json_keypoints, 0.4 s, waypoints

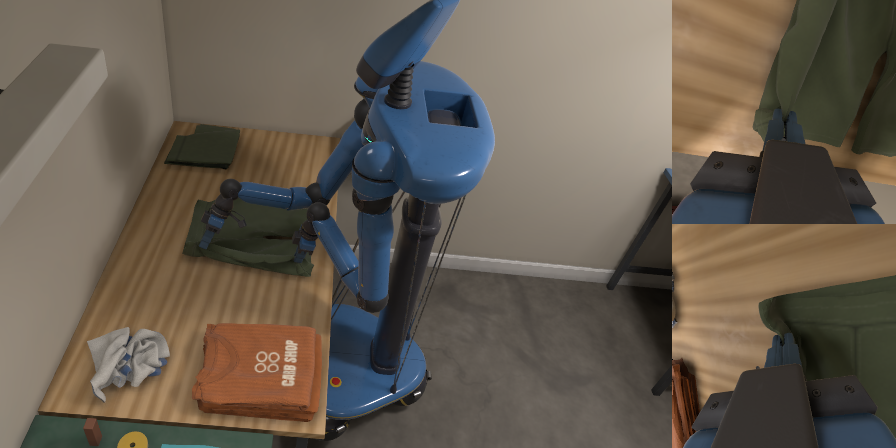R 611 17 56, 38 38 -85, 14 -93 -35, 4. L 277 44 61, 24 -4 -97, 10 -99 7, 7. Base. Camera 235 1457 1479, -4 -75 -66, -99 -4 10
{"right": {"points": [566.2, -28.0, 157.5, 609.6, 28.7, 60.3, 613.0, 6.3, 51.8]}, "left": {"points": [248.2, 49.0, 177.3, 277.9, 30.3, 61.7, 275.2, 57.5, 59.9]}, "base": [0.0, 0.0, 0.000]}

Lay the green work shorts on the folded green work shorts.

{"right": {"points": [566.2, -28.3, 232.4, 609.4, 29.3, 135.5, 613.2, 5.1, 126.3]}, "left": {"points": [248.3, 48.5, 252.0, 277.8, 30.8, 136.4, 275.3, 56.1, 134.7]}, "base": [0.1, 0.1, 0.000]}
